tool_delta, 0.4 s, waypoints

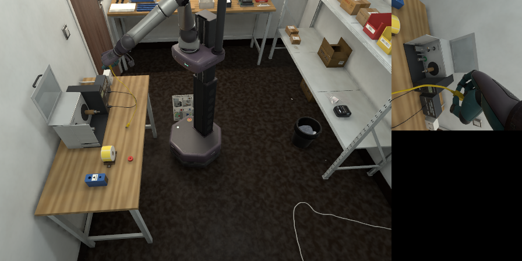R -503 853 1176, -30 83 47, -84 0 -54, 3, tips 18 33 106, 19 58 108, 7 45 63, -10 43 56, -22 42 51. Base. Camera 2115, 0 77 63, 100 0 0

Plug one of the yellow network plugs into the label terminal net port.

R476458633499515499497t500503498i501495497m500500500r500499500l500500500 B500500500
